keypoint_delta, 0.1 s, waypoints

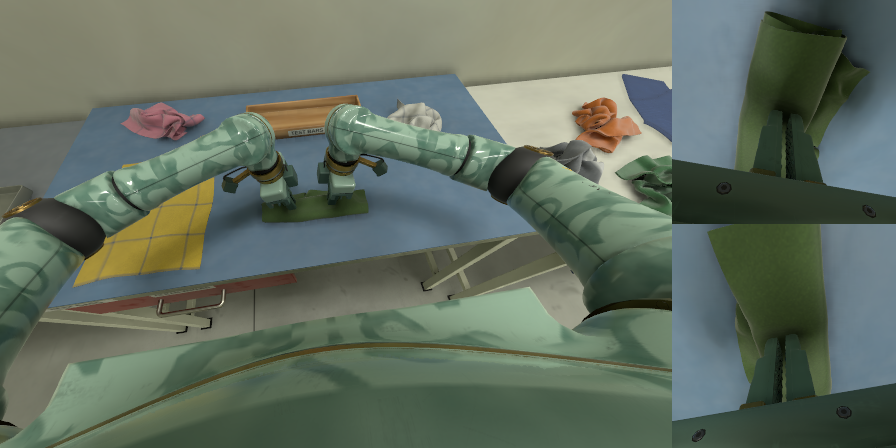R -11 474 329, -17 98 -2, 16 1 -99, 6. L -114 474 314, 17 98 2, -15 0 99, 6. Base. Camera 1365, 0 88 47, 100 0 0

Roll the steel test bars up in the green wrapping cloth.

R498502506500500505501500496 L499502506498500505499500496 B500499500
